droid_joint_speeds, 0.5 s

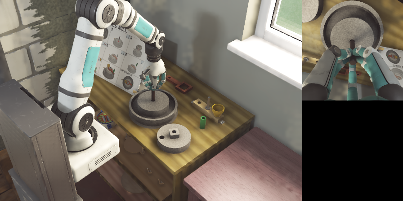R joints -11 21 113 1 45 -44, 531 97 154, 0 2 -100, 59 81 1, 9, tips 0 -12 146, 11 -3 146, 8 10 146, -8 11 146, -12 -3 146. Torso joints 682. Base. Camera -381 -832 1199, 53 54 -66, 72 -70 0

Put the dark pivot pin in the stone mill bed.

[0.00, 0.05, 0.00, 0.00, -0.05, 0.00, 0.88, 0.000, 0.000, 0.000, 0.000, 0.000, 0.000, 0.000, 0.000, 0.000, 0.000, 0.000, 0.000, 0.000, 0.000, 0.000, 0.000, 0.000, 0.000, 0.000]
